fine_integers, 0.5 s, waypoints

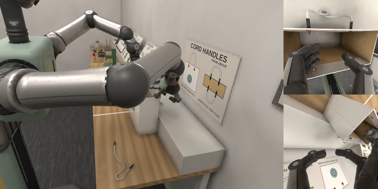R 645 -53 263, 20 53 -82, -57 74 34, 21, tips 0 -20 129, 23 103 129, 0 18 131, -23 102 129. L 565 146 227, 15 -29 -95, -8 -96 28, 56, tips 0 38 145, 23 -35 147, 0 -36 147, -23 -36 147. Base. Camera 299 -759 659, 26 86 -45, 96 -27 4
64456,-5277,26341,-7551,25910,6714,2052,0,-1991,12856,2303,10269,12900,0,1831,13087,-2303,10237,12917,56523,14598,22711,28396,-837,2291,5582,0,3766,14528,2303,-3535,14724,0,-3586,14664,-2303,-3586,14664,0,0,0

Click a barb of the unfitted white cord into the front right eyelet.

54737,-10951,20344,-10992,23951,1522,2090,0,-2041,12911,2303,10299,12945,0,1838,13105,-2303,10232,12940,55589,10297,21923,27973,-3564,-2336,5583,0,3730,14526,2303,-3571,14728,0,-3567,14689,-2303,-3567,14689,3,-1,0
